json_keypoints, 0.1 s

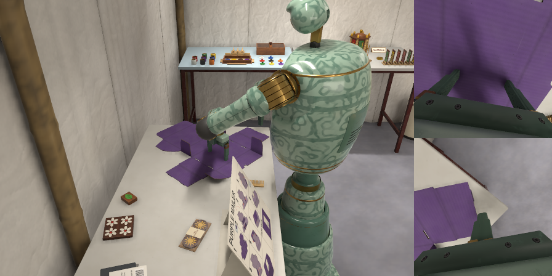R 415 -243 51, 0 1 -100, -5 -100 -1, 0. L 430 99 15, 0 0 -100, -100 6 0, 101. Base. Camera -538 1195 982, 59 -62 -51, -74 -68 -3
{"right": {"points": [414.8, -244.4, 170.9, 415.5, -233.3, 51.0, 414.6, -253.3, 50.8]}, "left": {"points": [429.5, 99.5, 134.8, 369.2, 102.9, 14.8, 490.0, 95.9, 14.9]}, "base": [0.0, 0.0, 0.000]}

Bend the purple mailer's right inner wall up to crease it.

{"right": {"points": [414.4, -244.6, 147.1, 414.9, -233.4, 27.2, 414.0, -253.4, 27.0]}, "left": {"points": [428.2, 100.2, 125.7, 367.8, 103.2, 5.6, 489.0, 96.9, 5.9]}, "base": [-0.1, 0.0, 0.000]}
